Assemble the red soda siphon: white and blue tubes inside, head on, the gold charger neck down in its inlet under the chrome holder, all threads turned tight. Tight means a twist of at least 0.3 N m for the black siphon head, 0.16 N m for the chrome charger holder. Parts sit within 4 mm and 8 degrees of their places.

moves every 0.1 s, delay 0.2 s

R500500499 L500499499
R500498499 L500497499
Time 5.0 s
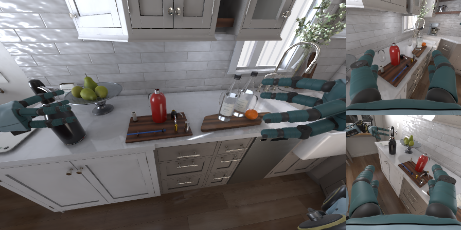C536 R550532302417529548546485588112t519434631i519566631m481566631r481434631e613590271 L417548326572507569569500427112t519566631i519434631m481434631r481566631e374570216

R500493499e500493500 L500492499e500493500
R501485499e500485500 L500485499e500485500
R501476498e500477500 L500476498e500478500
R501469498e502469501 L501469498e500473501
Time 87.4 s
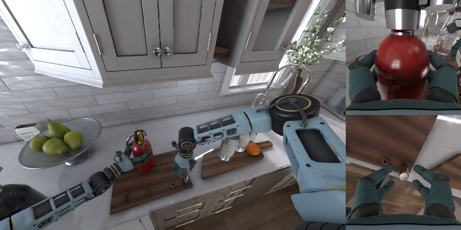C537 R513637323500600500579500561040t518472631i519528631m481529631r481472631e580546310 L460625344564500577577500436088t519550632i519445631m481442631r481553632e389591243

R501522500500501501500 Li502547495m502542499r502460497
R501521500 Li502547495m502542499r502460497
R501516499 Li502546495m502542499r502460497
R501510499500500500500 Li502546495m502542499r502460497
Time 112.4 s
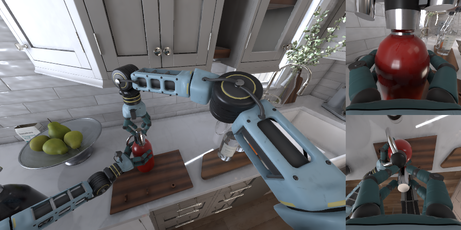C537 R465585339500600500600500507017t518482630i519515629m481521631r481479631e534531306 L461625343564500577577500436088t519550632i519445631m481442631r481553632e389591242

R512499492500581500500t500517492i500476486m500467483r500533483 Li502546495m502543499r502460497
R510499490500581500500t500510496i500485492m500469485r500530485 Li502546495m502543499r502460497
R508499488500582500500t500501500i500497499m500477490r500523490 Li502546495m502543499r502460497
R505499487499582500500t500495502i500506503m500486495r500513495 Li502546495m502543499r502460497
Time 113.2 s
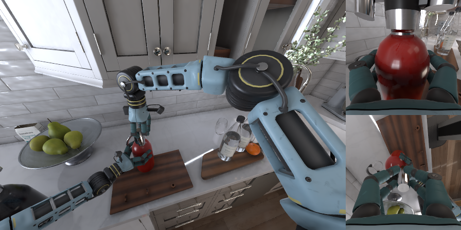C537 R469585333500600500487500401011t518484629i519511627m481521630r481479630e540521303 L460625343564500577577500436088t519550632i519445631m481442631r481553632e389591243

R494500491500569500500t500518492i500474486m500468484r500532484 Li502546495m502543499r502460497
R495500494500556500500i500479488 Li502546495m502543499r502460497
R497499496500536500500t500505498i500491495m500472487r500528487 Li502546495m502543499r502460497
Rt500499500i500501500m500480492r500520492 Li502546495m502543499r502460497
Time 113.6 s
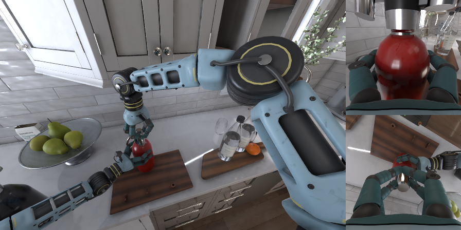C537 R467585330500600501418500442000t518492626i519503624m481519630r481480630e537516299 L460625344564500577577500436088t519550632i519445631m481442631r481553632e389591243

R501499498500508500500t500493503i500510504m500490497r500510497 Li502546495m502543499r502460497
Rt500488504i500516506m500498499r500502499 Li502546495m502543499r502460497
Rt500492503i500511505m500495499r500505499 Li502546495m502543499r502460497
Rt500502499i500498499m500486495r500514495 Li502546495m502543499r502460497
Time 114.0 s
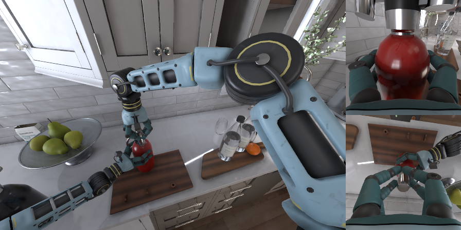C537 R467585330500600500407501463004t518487628i519508626m481520631r481480631e535515297 L461625343564500577577500436088t519550632i519445631m481442631r481553632e389591243

Rt500513495i500483492m500475490r500525490 Li502546495m502543499r502460497
Rt500519491i500473485m500466482r500534482 Li502546495m502543499r502460497
Rt500513493i500480488r500533482 Li502546495m502543499r502460497
Rt500504498i500492495m500473487r500527487 Li502546495m502543499r502460497
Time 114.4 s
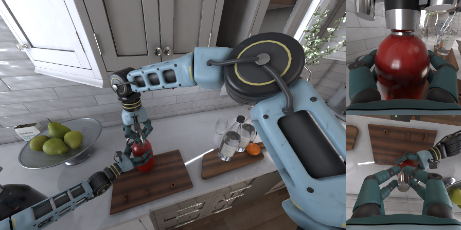C537 R467585330500600500407501463000t518490627i519505625m481520631r481481630e535515297 L461625343564500577577500436088t519550632i519445631m481442631r481553632e389591243

Rt500492503i500509503m500489496r500510496 Li502546495m502543499r502460497
Rt500482505i500523507m500504500r500495500 Li502546495m502543499r502460497
Rt500481505i500525507m500507501r500492501 Li502546495m502543499r502460497
Rm500508501r500492501 Li502546495m502543499r502460497
Rt501495501i500509502 Li502546495m502543499r502460497
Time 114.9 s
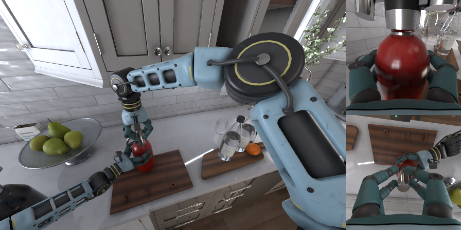C537 R467585330500600500407501463019t518480630i519515628m481522631r481478630e535515297 L461625343564500577577500436088t519550632i519445631m481442631r481553632e389591243

Rm500502500r500498500 Li502546495m502543499r502460497
R501500500t500501500 Li502546495m502543499r502460497
R500500502500498501500r500501500 Li502546495m502543499r502460497
R499500505500494501500i500499500 Li502546495m502543499r502460497
R498499508500485500500 Li502546495m502543499r502460497
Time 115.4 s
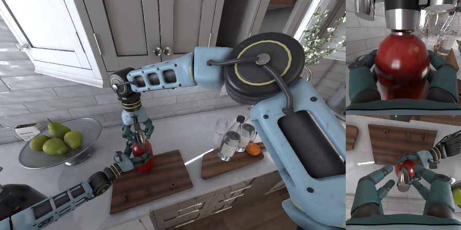C537 R467585330500600500407501463040t519472631i519528631m481528631r481472631e535515297 L460625344564500577577500436088t519550632i519445631m481442631r481553632e389591243

R497500510500475500500 Li502546495m502543499r502460497
R498500509500462500500 Li502546495m502543499r502460497
R498500507500450500500 Li502546495m502543499r502460497
R500500504500439500500 Li502546495m502543499r502460497
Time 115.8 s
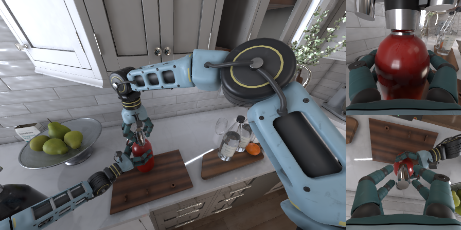C537 R466585332500600500413500452039t518473631i519527631m481527631r481473631e534517298 L460625344564500577577500436088t519550632i519445631m481442631r481553632e389591243

R501500502500432500500 Li502546495m502543499r502460497
R502499500500428500500e503511508 Li502546495m502543499r502460497
R502499500500426500500 Li502546495m502543499r502460497
R502499499500425500500 Li502546495m502543499r502460497
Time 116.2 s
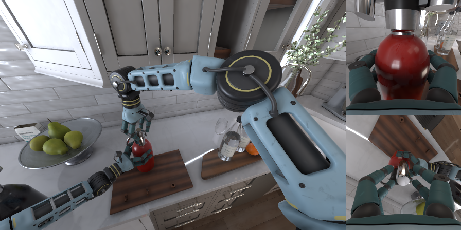C537 R465585334500600500455500410038t518473631i519527631m481527631r481473631e534522301 L461625343564500577577500436088t519550632i519445631m481442631r481553632e389591243

R501500499500425501500 Li502546495m502543499r502460497
R501500499500425501500 Li502546495m502543499r502460497
R502500499500425501500 Li502546495m502543499r502460497
R502500499500425500500e501509505 Li502546495m502543499r502460497
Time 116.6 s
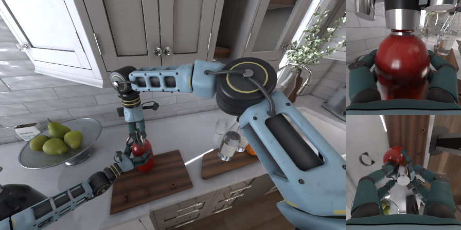C537 R465585334500600500534500406038t518473631i519527631m481527631r481473631e535525304 L460625343564500577577500436088t519550632i519445631m481442631r481553632e389591243

R502499499501425500500 Li502546495m502543499r502460497
R501499499501425500500 Li502546495m502543499r502460497
R501499499500425500500 Li502546495m502543499r502460497
R502500499500425500500 Li502546495m502543499r502460497
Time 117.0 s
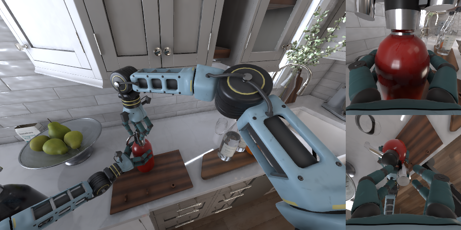C537 R465585334500600500592500461038t518473631i519527631m481527631r481473631e536528306 L460625343564500577577500436088t519550632i519445631m481442631r481553632e389591242

R502500499500425500500 Li502546495m502543499r502460497
R502500499500425500500 Li502546495m502543499r502460497
R501500499500425500500 Li502546495m502543499r502460497
R501500499500425500500e499507502 Li502546495m502543499r502460497
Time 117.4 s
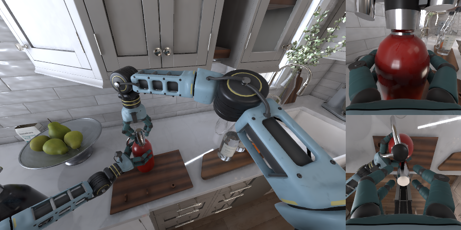C537 R465585334500600500591500540038t518473631i519527631m481527631r481473631e537531307 L461625343564500577577500436088t519550632i519445631m481442631r481553632e389591243

R501499499500425500500 Li502546495m502543499r502460497
R502499499500425500500 Li502546495m502543499r502460497
R502499499500426500500 Li502546495m502543499r502460497
R502500499499433500500 Li502546495m502543499r502460497
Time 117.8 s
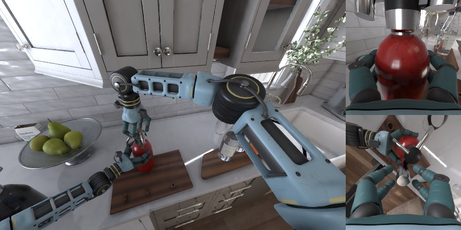C537 R465585334500600500533499594038t518473631i519527631m481527631r481473631e537533308 L460625343564500577577500436088t519550632i519445631m481442631r481553632e389591242

R502500499499444500500 Li502546495m502543499r502460497
R502500499500462500500 Li502546495m502543499r502460497
R501499499500478500500 Li502546495m502543499r502460497
Li502546495m502543499r502460497
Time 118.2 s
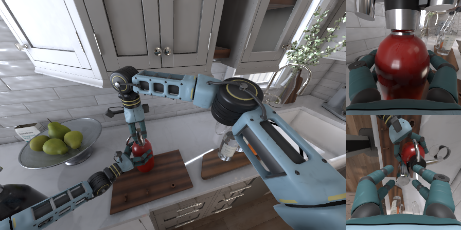C537 R465585334500600500460500592038t518473631i519527631m481527631r481473631e537536309 L460625343564500577577500436088t519550632i519445631m481442631r481553632e389591242

R501499499500497500500 Li502546495m502543499r502460497
R502500499 Li502546495m502543499r502460497
R502500499 Li502546495m502543499r502460497
Rt500504500i500496500m500496500r500504500 Li502546495m502543499r502460497
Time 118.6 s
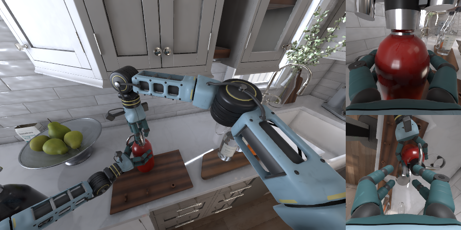C537 R465585334500600500443500582038t518473631i519527631m481527631r481473631e537536309 L460625343564500577577500436088t519550632i519445631m481442631r481553632e389591242

Rt500506500i500495500m500495500r500505500 Li502546495m502543499r502460497
Rt500506500i500495500m500495500r500505500 Li502546495m502543499r502460497
Rt500506500i500495500m500495500r500505500 Li502546495m502543499r502460497
Rt500506500i500495500m500495500r500505500 Li502546495m502543499r502460497
Rt500506500i500495500m500495500r500505500 Li502546495m502543499r502460497
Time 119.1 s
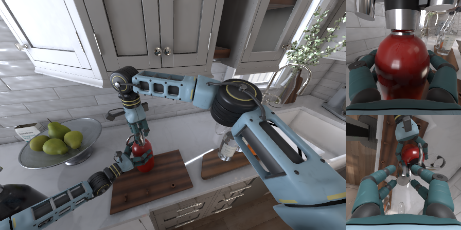C537 R465585334500600500444500583029t518478631i519523631m481523631r481477631e537536309 L460625343564500577577500436088t519550632i519445631m481442631r481553632e389591242

Rt500506500i500495500m500495500r500505500 Li502545495m502543499r502460497
Rt500506500i500495500m500495500r500505500 Li502545495m502543499r502460497
Rt500506500i500495500m500495500r500505500 Li502546495m502543499r502460497
Rt500501500i500495500m500495500r500505500 Li502546495m502543499r502460497
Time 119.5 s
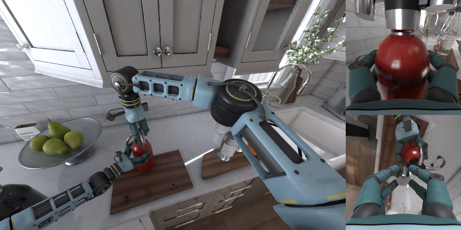C537 R465585334500600500444500583016t518485631i519517631m481518631r481483631e537536309 L460625343564500577577500436088t519550632i519445631m481442631r481553632e389591242

Ri500495500m500495500r500505500 Li502546495m502543499r502460497
Ri500495500m500495500r500505500 Li502545495m502543499r502460497
Ri500495500m500499500r500501500 Li502545495m502543499r502460497
Rt500506498i500494497m500494497r500506497 Li502546495m502543499r502460497
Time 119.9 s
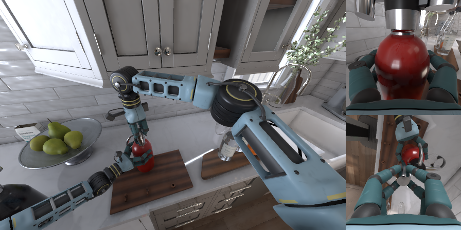C537 R465585334500600500444500583008t518488632i519512631m481512631r481488631e537536309 L461625344564500577577500436088t519550632i519445631m481442631r481553632e389591243

Rt500511496i500488494m500487494r500514494 Li502545495m502543499r502460497
Rt500514494i500482490m500481491r500520490 Li502545495m502543499r502460497
R502499499500501500500m500483491 Li502545495m502543499r502460497
R502499499500512501500m500485492 Li502545495m502543499r502460497
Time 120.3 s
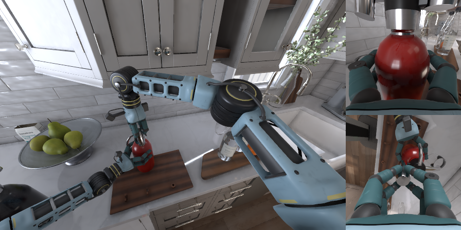C537 R465585334500600500444500583000t519492630i519508630m481508630r481491631e537536309 L461625343564500577577500436088t519550632i519445631m481442631r481553632e389591242

R502499499500526501500 Li502545495m502543499r502460497
R502499498500545501500 Li502545495m502543499r502460497
R502499498500559500500e499493497 Li502545495m502543499r502460497
R502499499500569500500 Li502545495m502543499r502460497
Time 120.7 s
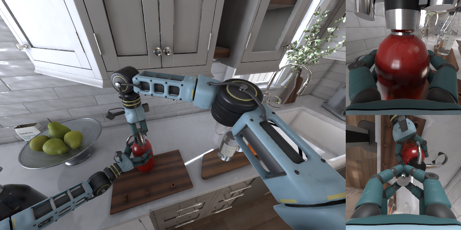C537 R465585334500600500457500590000t519493630i519508630m481506629r481492630e538536309 L461625343564500577577500436088t519550632i519445631m481442631r481553632e389591242

R502499499500574500500 Li502545495m502543499r502460497
R502499499500576500500 Li502545495m502543499r502460497
R502499499500576500500 Li502546495m502543499r502460497
R501499499500576500500e498491495 Li502545495m502543499r502460497
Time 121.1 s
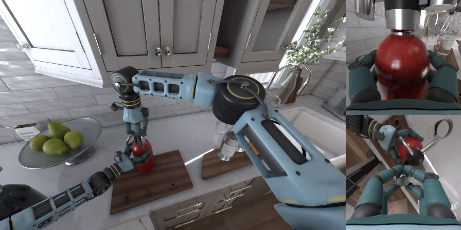C537 R465585334500600500529500596000t519493630i519508630m481506629r481492630e538534309 L461625343564500577577500436088t519550632i519445631m481442631r481553632e389591242

R501499499500576500500 Li502546495m502543499r502460497
R501499499500576500500 Li502546495m502543499r502460497
R501499499500576500500 Li502546495m502543499r502460497
R502499499500576500500 Li502546495m502543499r502460497
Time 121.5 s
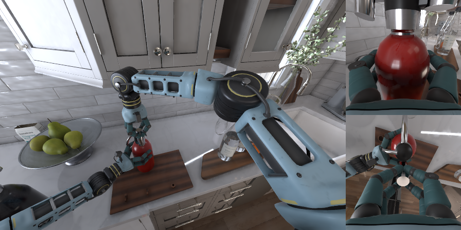C537 R465586334500600500590500543000t519493630i519508630m481506629r481492630e537531307 L460625343564500577577500436088t519550632i519445631m481442631r481553632e389591242

R502499499500576500500 Li502546495m502543499r502460497
R502499499500576500500e496490494 Li502546495m502544499r502460497
R502499499500576500500 Li502546495m502544499r502460497
R501499499500577500500 Li502546495m502543499r502460497
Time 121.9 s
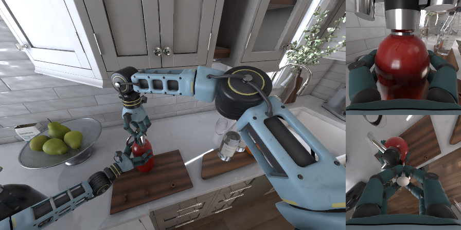C537 R465586334500600500593500463000t519493630i519508630m481506629r481492630e537529306 L461625344564500577577500436088t519550632i519445631m481442631r481553632e389591243

R502499499500577500500 Li502546495m502543499r502460497
R502499499500577500500 Li502546495m502543499r502460497
R502499499500576500500 Li502546495m502544499r502460497
R502499499500572500500e492490492 Li502546495m502543499r502460497
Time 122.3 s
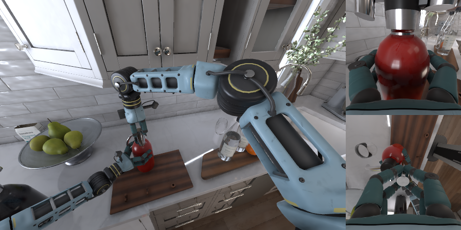C537 R465586334499600500535500406000t519493630i519508630m481506629r481492630e536525304 L461625344564500577577500436088t519550632i519445631m481442631r481553632e389591243

R502499499500566500500 Li502546495m502543499r502460497
R502499500500558500500 Li502546495m502543499r502460497
R502499499500552500500 Li502546495m502543499r502460497
R502499499500545500500 Li502546495m502543499r502460497
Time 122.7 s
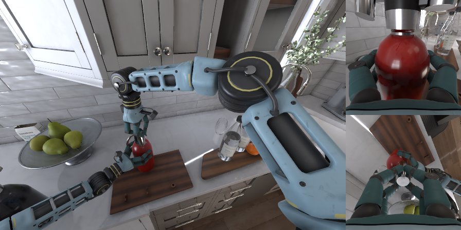C537 R465586334499600500460500408000t519493630i519508630m481506629r481492630e535522302 L461625343564500577577500436088t519550632i519445631m481442631r481553632e389591242

R502499499500541500500 Li502546495m502543499r502460497
R502499499500535500500 Li502546495m502543499r502460497
R502499499499530500500 Li502546495m502543499r502460497
R502498499500522500500 Li502546495m502543499r502460497
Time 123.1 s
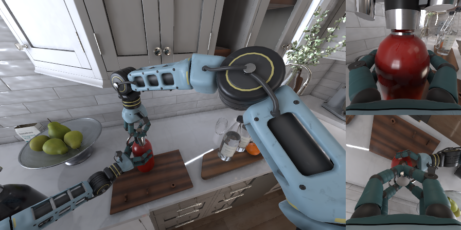C537 R465586334500600500421500439000t519493629i519505629m481507630r481495629e533520300 L461625343564500577577500436088t519550632i519446631m481442631r481553632e389591243

Rt499508496i500487493m500484492r500514492 Li502546495m502543499r502460497
R502498499500506500500 Li502546495m502543499r502460497
Li502546495m502543499r502460497
Li502546495m502543499r502460497
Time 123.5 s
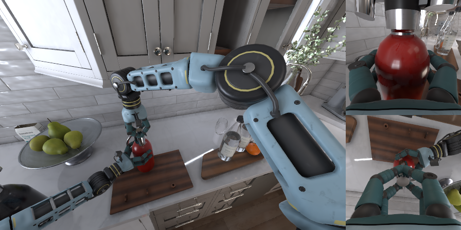C537 R465586334500600500409500458000t519495629i519503628m481507630r481495629e533519299 L461625343564500577577500436088t519550632i519446631m481442631r481553632e389591243

Li502546495m502543499r502460497
Li502546495m502543499r502460497
Li502546495m502544499r502460497
R503498499500503500500 Li502546495m502543499r502460497
R503498499500508500500 Li502546495m502543499r502460497
R502498499500513500500 Li502546495m502543499r502460497
R502498499500516500500 Li502546495m502543499r502460497
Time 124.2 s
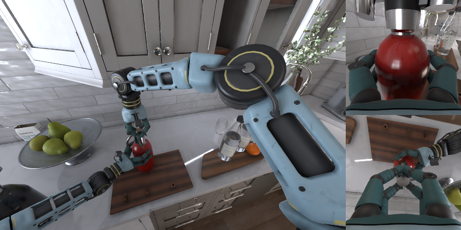C537 R465586334500600500409500459000t519495629i519503629m481507630r481495629e533519299 L461625343564500577577500436088t519550632i519446631m481442631r481553632e389591243

R502498499500516500500 Li502546495m502544499r502460497
Li502546495m502544499r502460497
Li502546495m502543499r502460497
Li502546495m502543499r502460497
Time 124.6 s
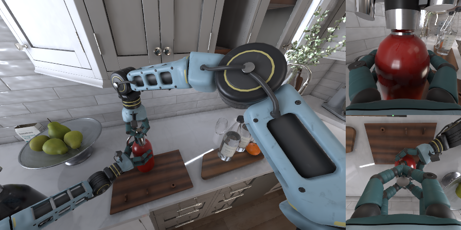C537 R465586334500600500404500473000t519495629i519503628m481507630r481495629e532518298 L461625343564500576576500436088t519550632i519446631m481442631r481553632e389591243

Li502546495m502543499r502460497
Li502546495m502544499r502460497
Li502546495m502544499r502460497
R502498499500505500500 Li502546495m502543499r502460497
R502498499500514500500 Li502546495m502543499r502460497
R502498499500520500500 Li502546495m502543499r502460497
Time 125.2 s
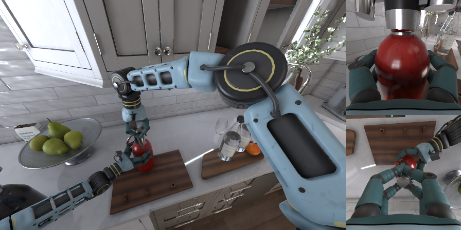C537 R465586334500600500403500476000t519495629i519503628m481507630r481496629e532518298 L461625343565500576576500435088t519550632i519446631m481442631r481553632e389591243

R502498499500517500500 Li502546495m502544499r502460497
Li502546495m502544499r502460497
Li502546495m502543499r502460497
Li502546495m502543499r502460497
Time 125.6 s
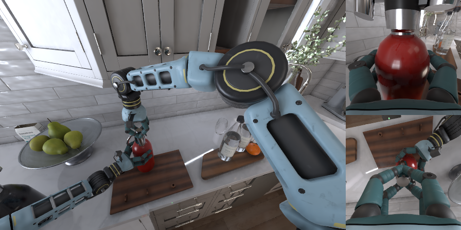C537 R465586334500600500401500489000t519495629i519502628m481506629r481497629e532518297 L461625343566500575575500434088t519550632i519446631m481442631r481553631e389590243

Li502546495m502543499r502460497
Li502546495m502544499r502460497
Rt499507497i500491495m500487493r500510494 Li502546495m502544499r502460497
Rt499494501i500505500m500501499r500496500 Li502546495m502543499r502460497
Rt499476503i500526503m500522502r500475503 Li502546495m502543499r502460497
Rt499473502i500535503m500531502r500465503 Li502546495m502543499r502460497
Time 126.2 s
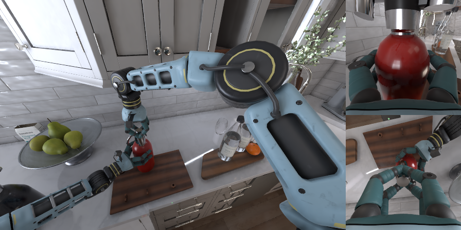C537 R465586334500600500401500489000t519495629i519502628m481506629r481497629e532517297 L461625343567500574574500433088t519550632i519446631m481442631r481553631e389589244

R502497499t500473501i500540504m500532501r500460503 Li502546495m502543499r502460497
Rt500486500i500547504m500518500r500454503 Li502546496m502543499r502460498
Ri500554503m500506500r500447502 Li502545496m502543499r502460498
Ri500561501r500441500 Li502545496m502543499r502460498
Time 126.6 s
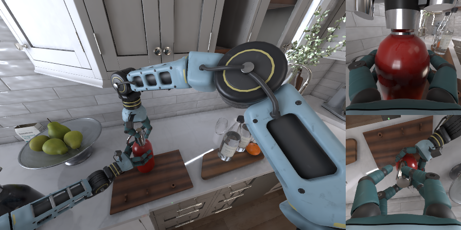C537 R465586334500600500401500489019t519468632i519503625m481532632r481496625e532518297 L461625343567500574574499433088t519550632i519446631m481443631r481553631e389589244

Ri500568499r500434498 Li502545495m502543499r502460498
Ri500512499r500489499 Li502545496m502543499r502460498
Ri500486503r500514503 Li502545496m502543499r502460498
Ri500478504r500521504 Li502545496m502543499r502460498
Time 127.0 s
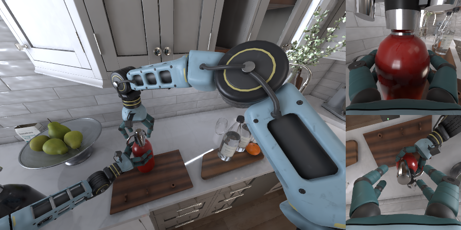C537 R465585334500600500400500492078t519462632i519555628m481538631r481445628e532517297 L461625343566500576576500434088t519550632i519446631m481443631r481553631e389590243

Ri500485502r500515502 Li502546495m502543499r502460497
Li502546495m502543499r502460497
Li502545496m502543499r502460498
Li502545496m502543499r502460498
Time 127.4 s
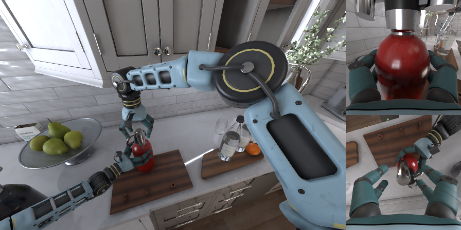C537 R465585334500600500400500494064t519462632i519542631m481538631r481458630e531517298 L461625344564499577577500436088t519550632i519446631m481443631r481553631e389591243

Li502545496m502543499r502459498
Li502546495m502543499r502459497
Li502546495m502543499r502459497
R501497499 Lt500482501i501528500m501526502r501475501
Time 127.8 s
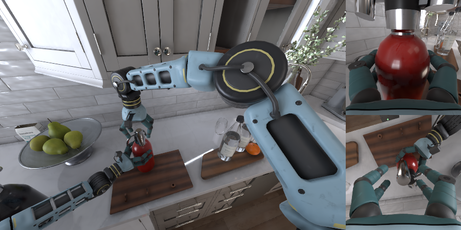C537 R465585334500600500400500494061t519462632i519539631m481538631r481462631e531517298 L461625344564499577577500436088t519550632i519446631m481443631r481553631e389591243

R501489499 Lt500497501i500505501m500504501r500496501
R501479499 Lt500502500i500498500m500498500r500502500
R502468499 Lt500503500i500496500m500496500r500503500
R506463497 Lt500509500i500492500m500493500r500506500
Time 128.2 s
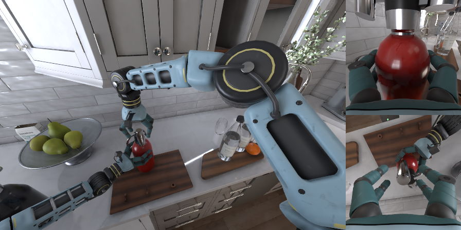C537 R465585334500600500400500494061t519462632i519539631m481538631r481462631e531517297 L461625344564499577577500436090t519551632i519445631m481442631r481554631e389591243

R514466492 Lt500514500i500490500m500493500r500511500
R525473486e524477490 L499499497t500512499i500493500m500496500r500511500
R541484476e541471488 L495499491t500504499r500505500
R554493469e554470485 L489499482r500499500
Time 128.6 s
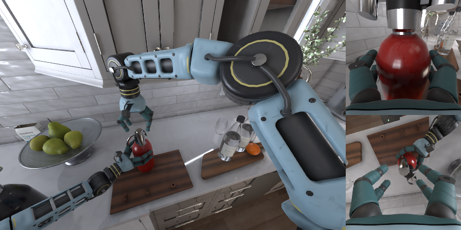C537 R466575334500600500400500494061t519462632i519539631m481538631r481462631e533514295 L460625344564500577577500436109t519562632i519437631m481435631r481562631e389591243

R562501464 L481499473
R560506465 L476499467r500499500
R548507471 L472499464
R534506479 L469497462
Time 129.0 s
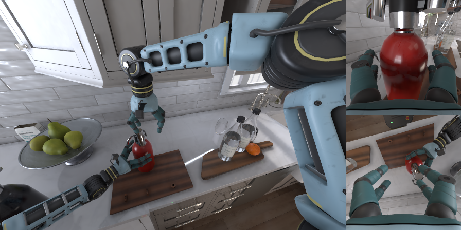C537 R480571326499600501400499494061t519462632i519539631m481538631r481462631e549504290 L457625339564500577577500436112t519566631i519434631m481434631r481566631e387590239

R519504488 L465490458
L465484458
L471482463
L480484473
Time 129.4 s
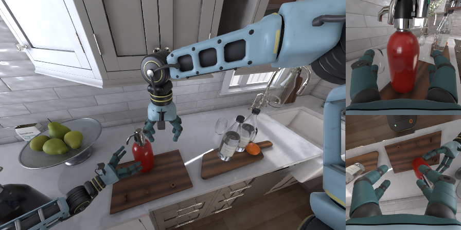C536 R493571321499600501400499495061t519462632i519539631m481538631r481462631e562499288 L448622330564500577577500436112t519566631i519434631m481434631r481566631e380582231

L490489484
L496494493
hold
hold
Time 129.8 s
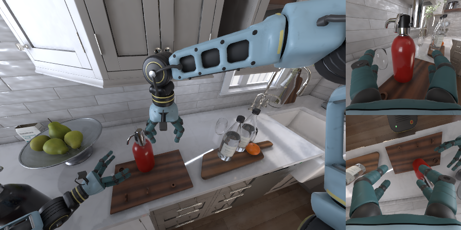C537 R493573318500600500400500494061t519462632i519539631m481538631r481462631e562501287 L439619318564500577577500436112t519566631i519434631m481434631r481566631e377576220

hold
hold
hold
hold
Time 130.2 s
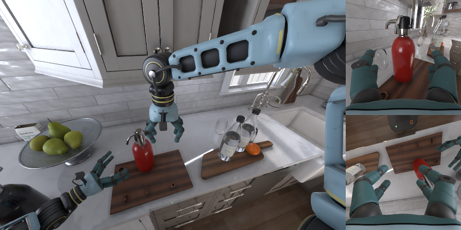C537 R493573318500600500400500494061t519462632i519539631m481538631r481462631e561501287 L439619318564500577577500436112t519566631i519434631m481434631r481566631e376575219

hold
hold
hold
hold
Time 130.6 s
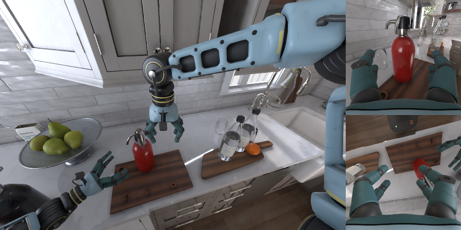C537 R493573318500600500400500494061t519462632i519539631m481538631r481462631e562501287 L439619318564500577577500436112t519566631i519434631m481434631r481566631e376575219

hold
hold
